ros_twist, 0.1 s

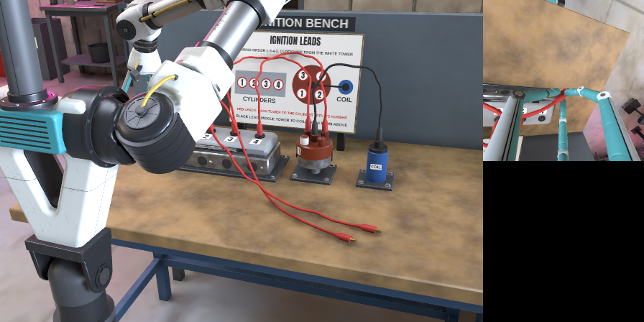R 488 115 226, 16 25 -95, 26 92 29, 13, tips 0 -14 198, 8 4 197, -13 6 198. Base. Camera -615 -610 699, 84 34 -43, 36 -93 -4

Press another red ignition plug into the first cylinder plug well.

twist: {linear: {x: 0.102, y: -0.004, z: 0.045}, angular: {x: -0.42, y: -0.39, z: 0.37}}
gripper: {position: 0.000}
thumb: {thumb_x: 0.000, thumb_y: 0.000, thumb_z: 0.000}
index: {index_x: 0.009, index_y: 0.001, index_z: 0.010}
middle: {middle_x: 0.010, middle_y: 0.004, middle_z: 0.001}
cmd_vel: {linear: {x: 0.000, y: 0.000}, angular: {z: 0.00}}
